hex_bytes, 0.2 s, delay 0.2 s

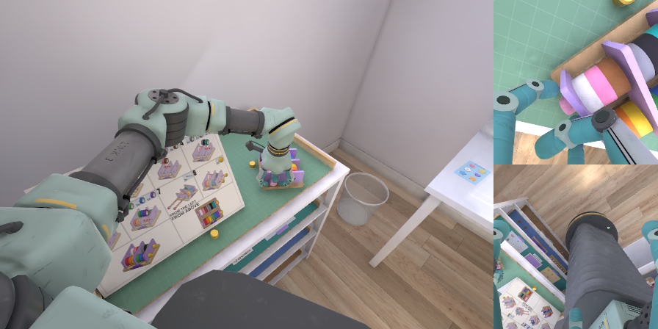R 422 149 81, 0 100 0, -47 0 -88, 142, tips 0 -82 147, 71 41 147, -71 41 147. L 85 581 499, 0 99 12, -1 -12 99, 42, tips 0 -29 102, 25 -15 147, -26 -14 146. Base. Head 22 46. Camera 634, 0 72 70, 100 0 0

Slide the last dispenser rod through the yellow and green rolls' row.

8008008008008008000008008008008008008008008008007FE7FB682800800800B60800800800800800800800800800800800800800800
